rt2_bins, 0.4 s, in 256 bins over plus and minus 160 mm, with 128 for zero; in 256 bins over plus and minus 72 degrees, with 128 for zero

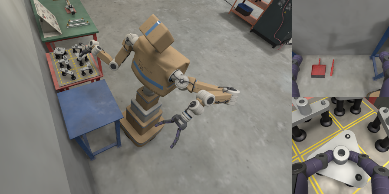R 323 -703 104, 44 -56 -70, -77 -64 2, 18, tips 0 -17 145, 0 18 146. L 368 454 368, 78 -7 -63, -15 -99 -7, 126, tips 0 75 146, 0 -74 147. Base. Camera 720 541 1171, -45 -35 -82, -74 66 12

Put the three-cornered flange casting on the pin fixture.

0 128 128 121 128 128 128 248 128 128 128 128 128 128 128 128 128 128 128 128 0 128 128 128 128 128 128 128 128 128
